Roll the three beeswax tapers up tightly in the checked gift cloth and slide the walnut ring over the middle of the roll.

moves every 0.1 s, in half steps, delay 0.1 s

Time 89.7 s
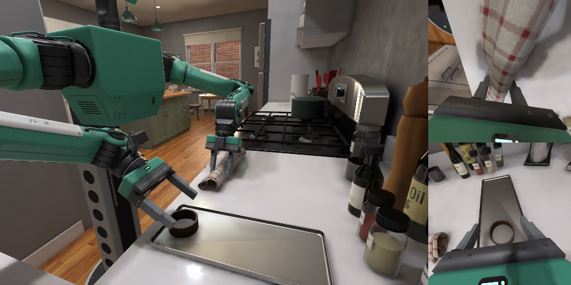C518 R477568348577557472466500406092e381496299 L497578406484591461593500463044e528520518

hold
hold
hold
R499514502
R499528502
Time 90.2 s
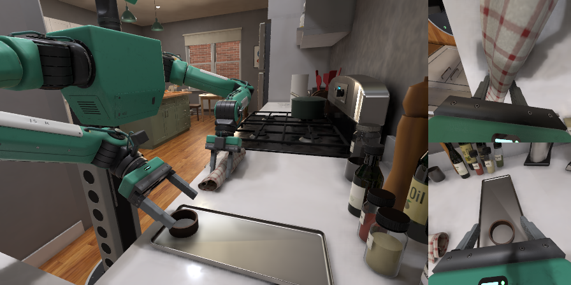C518 R477568348577557472466500406092e381496299 L497578406484591461593500463044e528520518

R499534502
R500530500
R499524502
R497516501
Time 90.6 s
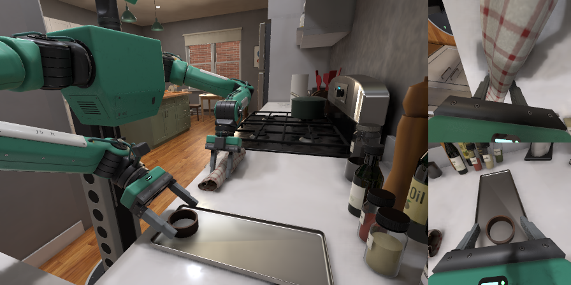C518 R477575347577557472466500406092e383499299 L497578406484591461593500463044e528520518

hold
R498500504
R498498504500500500494
hold
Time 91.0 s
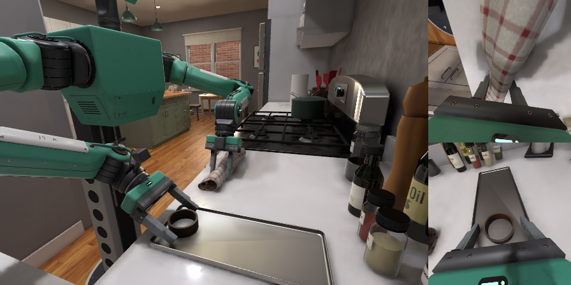C518 R477577347577557472466500406092e384500299 L497578406484591461593500463044e528520518

R499498502500500500494
hold
R501498503500500500494
hold
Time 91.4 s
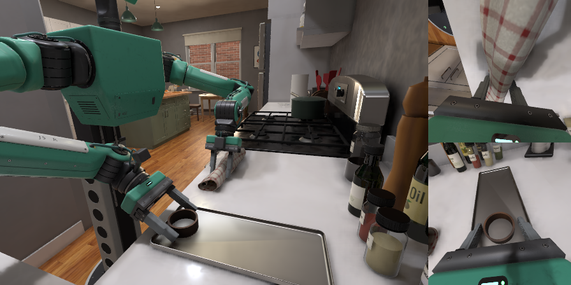C518 R477577347577557472466500406080e384500299 L497578406484591461593500463044e528520518

R499498502500500500494
hold
R499498502499500502494
hold
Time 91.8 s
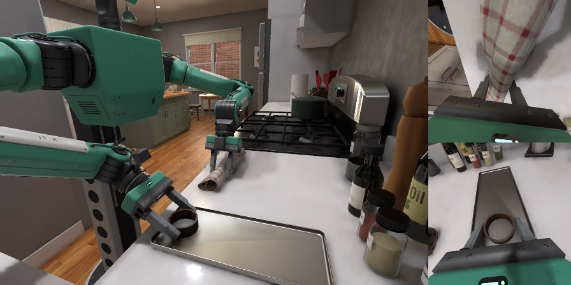C518 R477577347577557472466500406068e384500299 L497578406484591461593500463044e528520518

R499498502500500500494
hold
hold
hold
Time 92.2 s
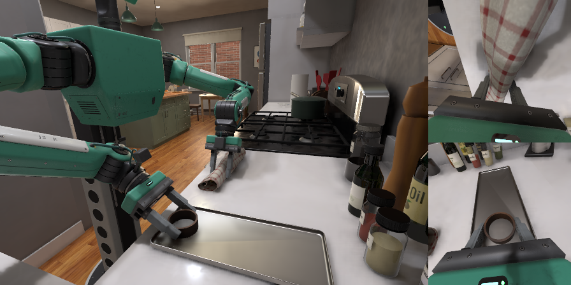C518 R477577347577558472466500406065e384500299 L497578406484591461593500463044e528520518

hold
hold
R504472502 L500494504495500502500
R505450503504502502500 L500488504489500504500
R510450507521516508500 L500482504489500504500
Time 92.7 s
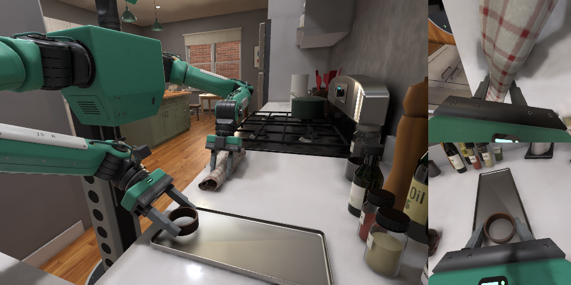C518 R478572347576559472465501406065e382498299 L497577406483589458593500463044e528521520

R509464513540532518500e530468497 L500480504489500504504
R512472517553542524500e541468498 L500482504489500504500
R512476520558546527500 L498482504488500505500
R512478522560546528500 L498480504488500505500
